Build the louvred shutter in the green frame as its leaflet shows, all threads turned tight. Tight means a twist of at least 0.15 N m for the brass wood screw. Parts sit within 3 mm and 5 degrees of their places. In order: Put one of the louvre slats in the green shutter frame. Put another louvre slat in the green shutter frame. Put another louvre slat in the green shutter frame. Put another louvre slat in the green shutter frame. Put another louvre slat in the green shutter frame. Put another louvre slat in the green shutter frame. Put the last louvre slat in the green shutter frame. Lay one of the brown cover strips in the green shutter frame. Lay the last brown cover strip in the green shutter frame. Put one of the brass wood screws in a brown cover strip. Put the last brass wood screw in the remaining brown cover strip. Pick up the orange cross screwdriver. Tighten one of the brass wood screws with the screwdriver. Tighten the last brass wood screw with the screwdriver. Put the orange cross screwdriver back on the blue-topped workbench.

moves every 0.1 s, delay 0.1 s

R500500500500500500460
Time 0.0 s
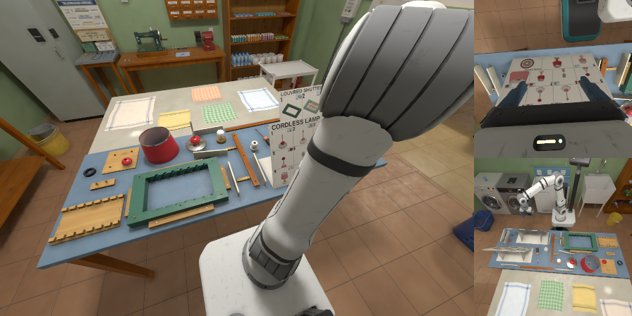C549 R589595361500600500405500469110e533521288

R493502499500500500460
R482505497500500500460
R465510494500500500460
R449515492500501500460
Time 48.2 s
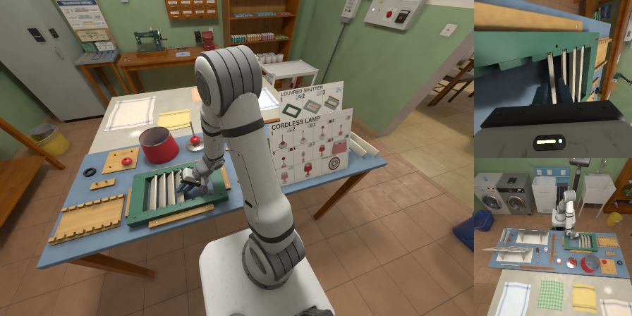C549 R436662337432570480433429480022e495534319

R531472507500500499500
R543466508500500498504
R557468506501500496500
R567476502502500493500
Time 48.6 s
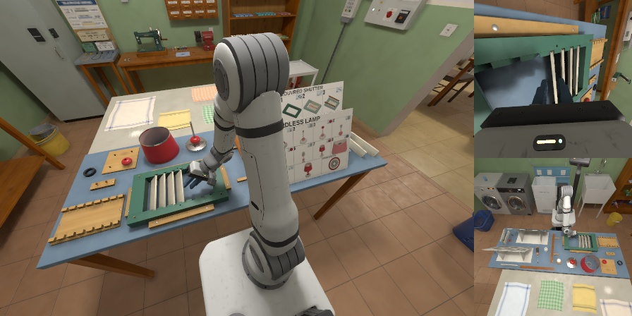C549 R449651340433571480432430480026e508526309

R573484499502500491500
R575488497503500490500
R576490497503500490500
R576489498502500490500
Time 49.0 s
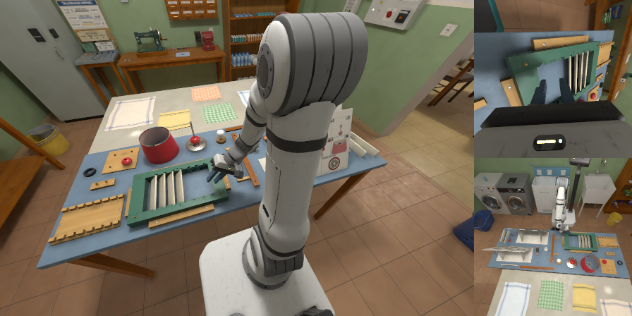C549 R479644340441579483424439478026e520521294

R576489499502500490500
R576489501502499490500
R575488502502499490500
R575488504502499490500
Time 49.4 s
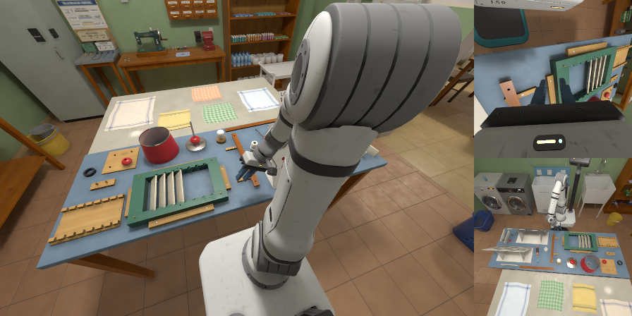C549 R509639340451586486417449476026e525520286

R576487506502500490500
R576487508502500491500
R575487511502500491500
R574487513502499491500
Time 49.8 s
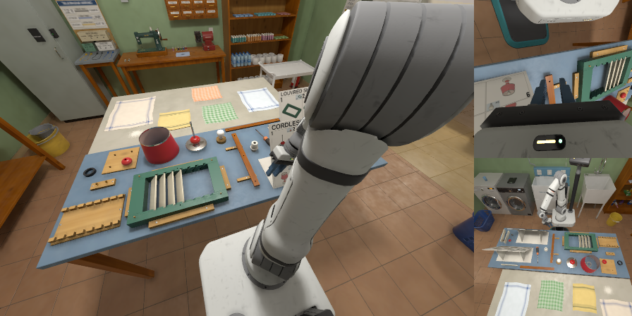C549 R539634342461592489412460475026e529520286

R573486517501499492500
R573486520501500493500
R573487524502500493500
R572488526502500493500
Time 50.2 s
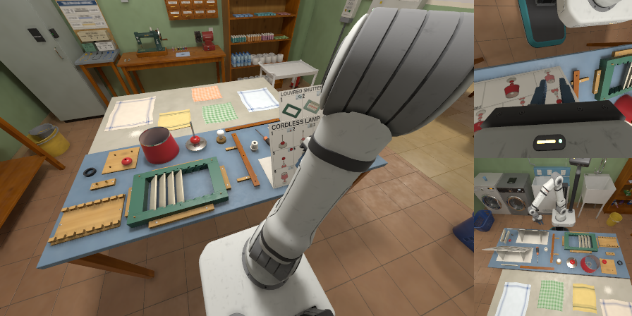C549 R569628349471595491409469474026e538522293

R571490529502500492500
R570493532502500492500
R569496535502500491500
R568498538503499491500
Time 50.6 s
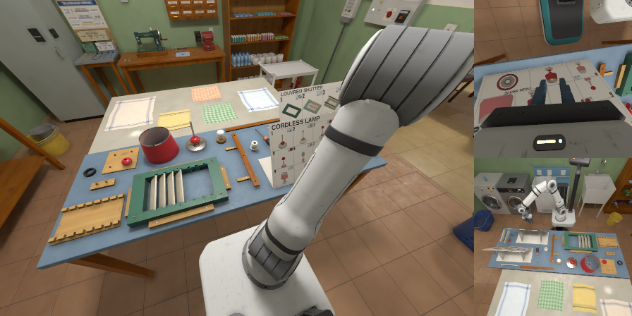C549 R597625360480598494406479473026e552528304

R567500541503499490500
R566502542503500490500
R565504544503500490500
R564505546504500490500
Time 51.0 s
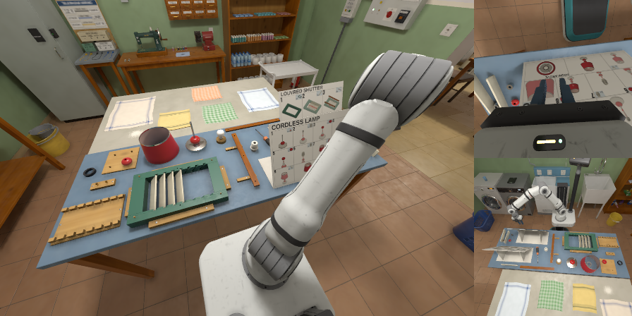C549 R624624376493600497404492472026e566540317

R563506547504500489500
R561508547504500489500
R556515543503500490500
R549523537503500492500
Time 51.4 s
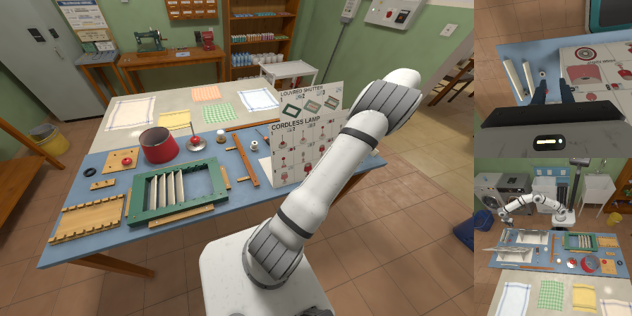C549 R649627393506600501404506472026e580560330

R537530527502500494500
R525534518502500496500
R515538511
R510540506501499498500
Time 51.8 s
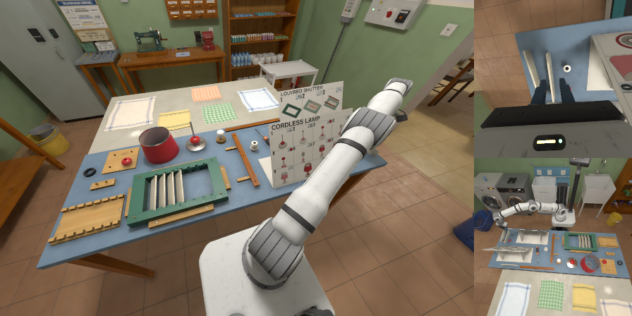C549 R662639403513599503405513473026e588578337

R506535503
R503526502
R502514501
R501507500
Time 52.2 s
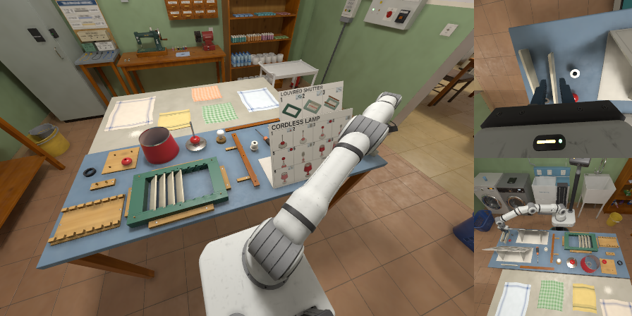C549 R665651404514599504405515472026e589582338

hold
R499500500
hold
hold
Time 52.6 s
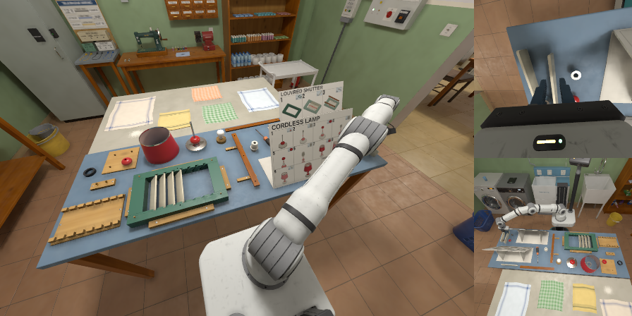C549 R665653404514599504405515472026e589582338

hold
R501509505
R502519510500499500500
R503525509
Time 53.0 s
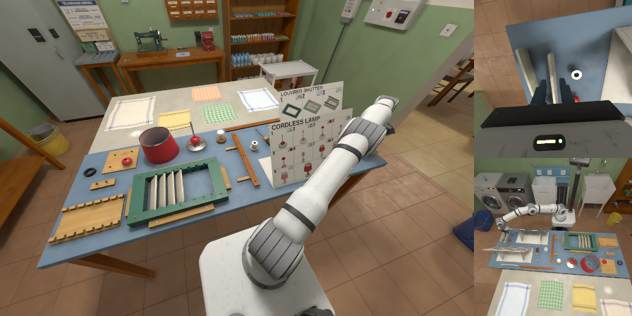C549 R665656406514599504405515472026e590586340

R503521505
R502512500
R501505500
hold
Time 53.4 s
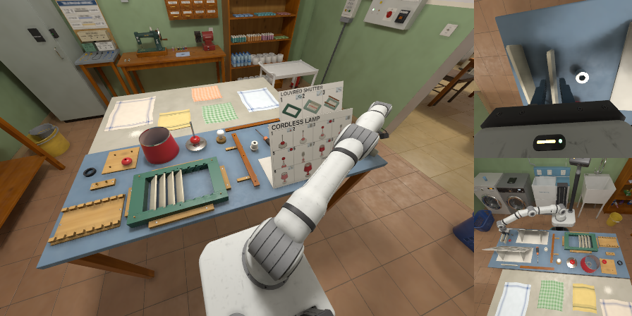C549 R666662407514599504405515471026e591591341

R500499500501500500474
hold
hold
hold
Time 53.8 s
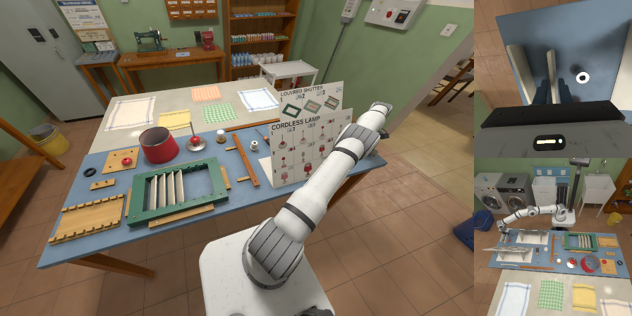C549 R666662407514599505405515471013e591590341

hold
hold
hold
hold
R499489500
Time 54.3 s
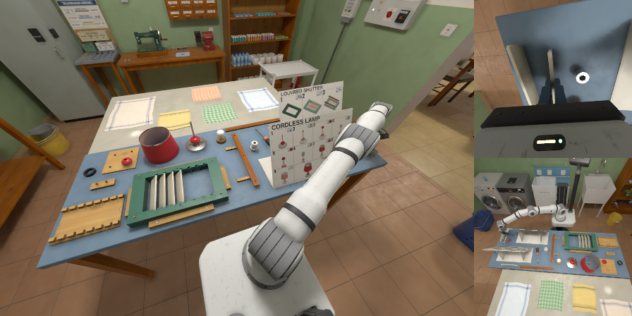C549 R666662407514599505405515472006e591590341

R498475499
R496454499
R495440497
R492431494
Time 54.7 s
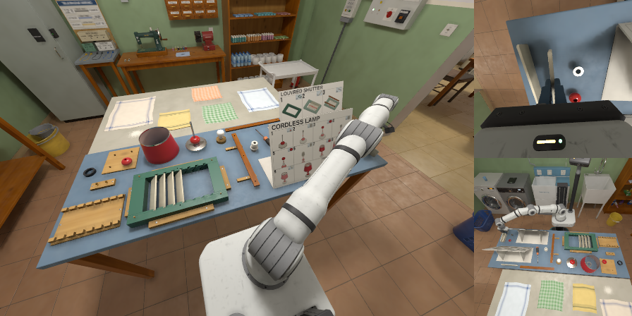C549 R665646407515599505405515471006e589584339

R490430489499500501500
R486431480499500502500
R482436471
R478441461499500503500
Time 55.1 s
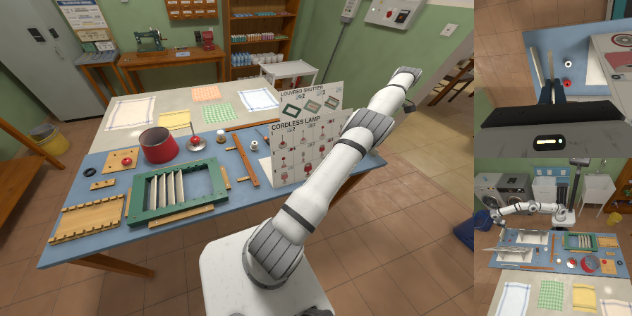C549 R659619399513599504405514471006e584568333

R474448454498500504500
R473457448498500504500
R471463444498500504500
R469466440498500505500
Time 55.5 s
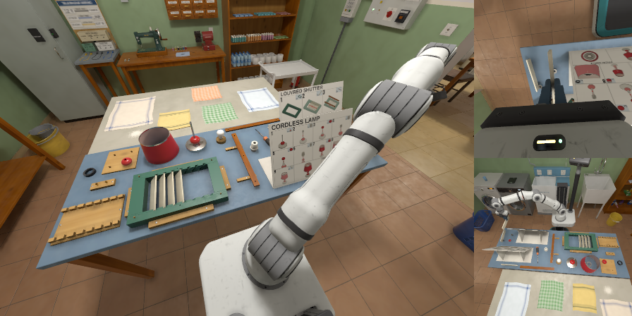C549 R649600379508600502405509471006e573545317

R468468440497500505500
R467470441497500506500
R464470442497500506500
R460472444497500506500
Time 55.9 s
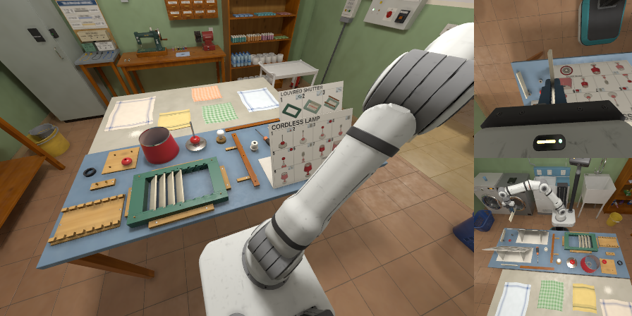C549 R635587356501600500404501471006e559530301

R455474446497499507500
R449477450497499508500
R444480455497500508500
R437486464496500509500
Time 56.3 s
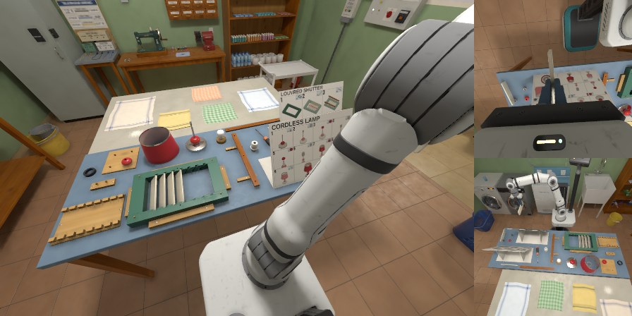C549 R615578336492600496405491470006e541522286

R431492473495500510500
R428500487495500511500
R427507499496500511500
R427514509496500511500
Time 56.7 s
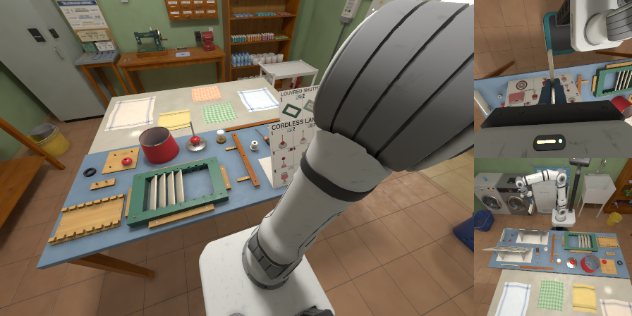C549 R586577329479597491407477471006e526519276

R429519515496500510500
R431522518496500510500
R431524519497500510500
R431526517497500510500
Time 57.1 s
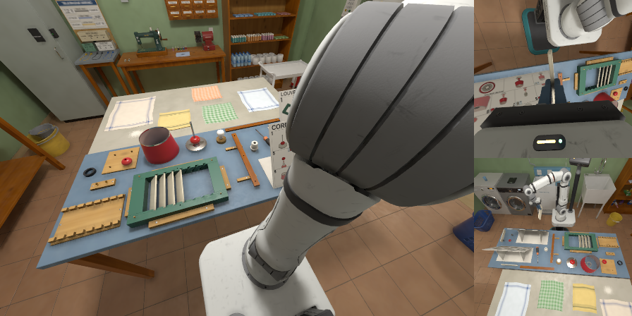C549 R558585335467593485411464473006e520519271

R432528516497500510500
R433530515497500510500
R434533514498500510500
R435535513498500509500
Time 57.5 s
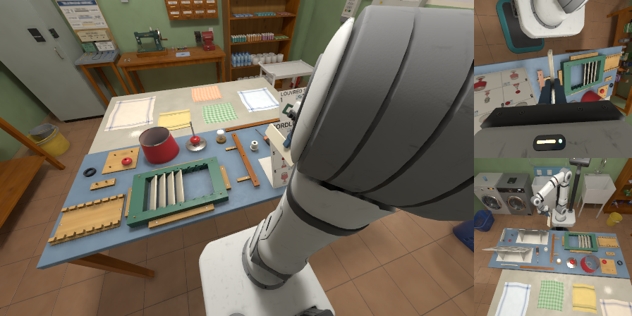C549 R531597341456588481416452474006e521519270

R436536512497500509500
R437537511497500508500
R437539510498501508500
R437540509498501508500
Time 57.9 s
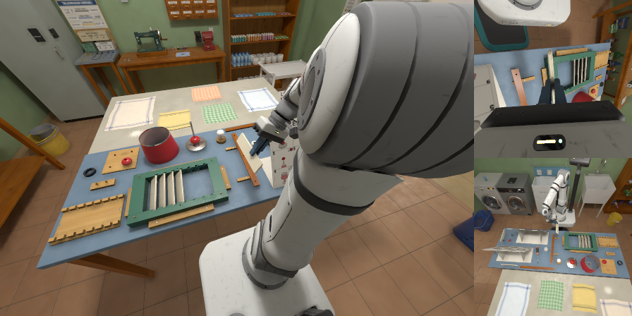C549 R505612345447582477422442476006e523519277

R438541509498501509500
R438541510497500509500
R439540509497500508500
R446537506498500506500
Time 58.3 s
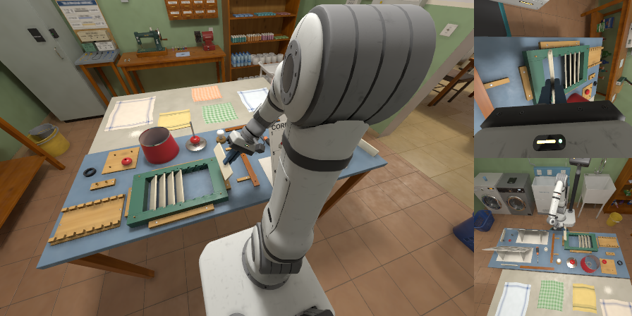C549 R481629348438574474429433478006e521521295

R455534502499501505500
R464529499
R471526497500501502500
R475524495
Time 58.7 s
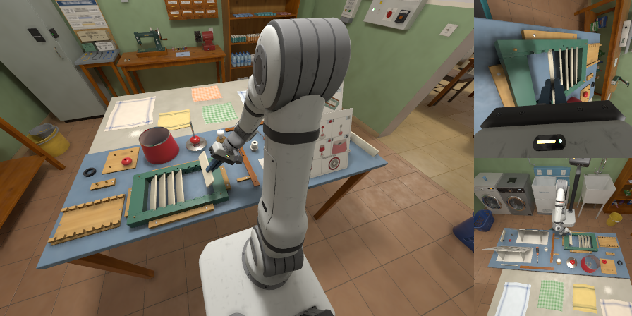C549 R465641348435571473432430480006e515525307

R477524494500500501500
R480521494
R485517494
R491509496
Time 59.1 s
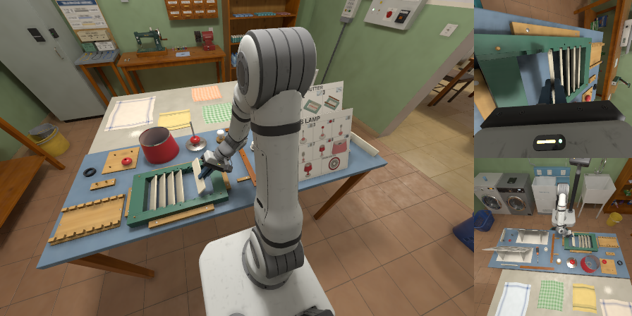C549 R457649345434571473432429480006e510528314

R496504498
hold
hold
hold
R496504498
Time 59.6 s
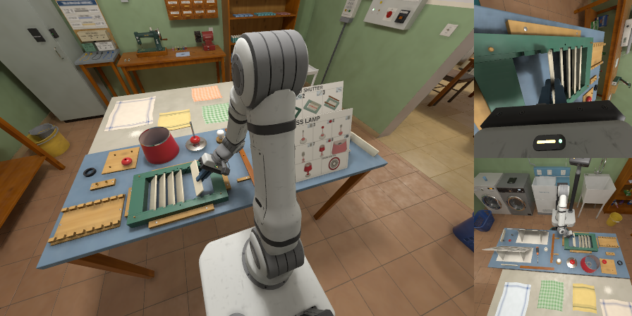C549 R456650345434571473432429480006e509529315

R492508497
R490509496
R491508498
R494505500
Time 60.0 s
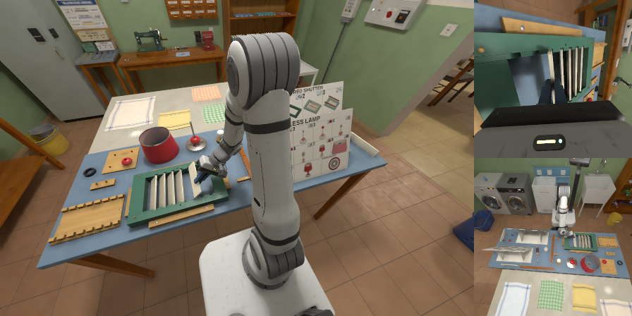C549 R453654343434571473432429480006e506530317

R495504501
R496503501501501501500
R494506499502503501500
R491508498503503501500
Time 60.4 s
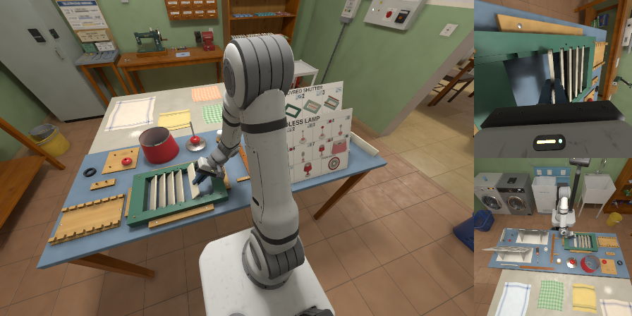C549 R451655343433570475432429480006e505531318

R490510497503503501500
R489511497
R488512497501501501500
R489511497
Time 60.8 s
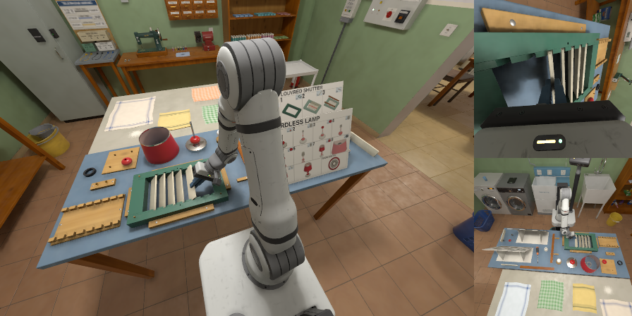C549 R447660341432571479432429480006e501533320

R491508498
R494505499
R496503500
hold
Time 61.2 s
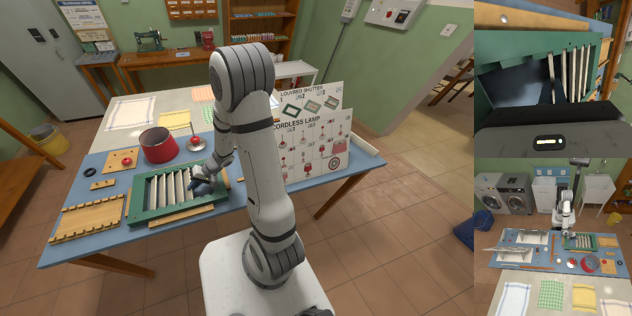C549 R444662341432571479432429480006e499534321

hold
R500500500
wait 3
R500500500500500500516
hold
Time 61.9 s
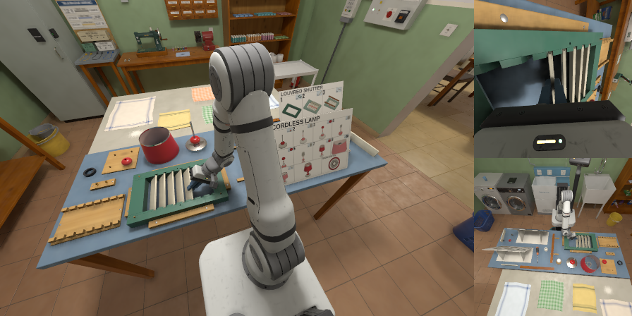C549 R445662341432570479433429480006e499534322

hold
hold
hold
hold
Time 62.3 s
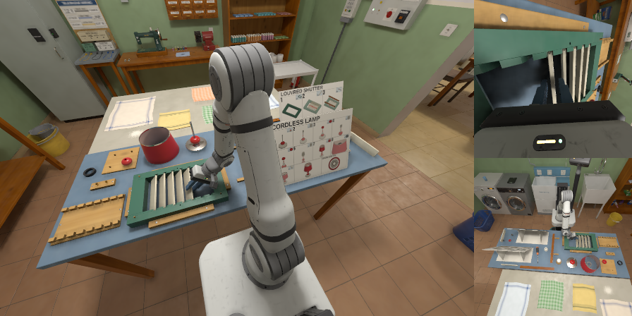C549 R445663341432570479433429480022e499534322

R502497501
R508490503501501500500
R519481505
R531471507
R544467508500500498504
